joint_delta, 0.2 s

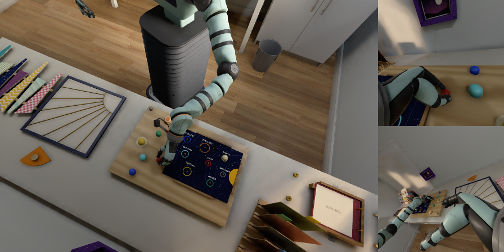R joints 49 57 -23 126 -97 60 -117, 394 -41 329, -45 86 -24, 88 38 -28, 81, tips 13 -10 103, 18 89 104, 3 90 105. L joints 28 57 -14 74 50 -53 93, 604 510 44, 45 -31 -84, -57 -82 0, 7, tips 13 -25 104, 13 -52 105, 6 -37 62. Torso joints 241. Base. Camera 708 705 807, -35 -25 -90, -69 72 7

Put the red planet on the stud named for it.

L500500501501499497504493t500490497i501510497m500500497 B500500500
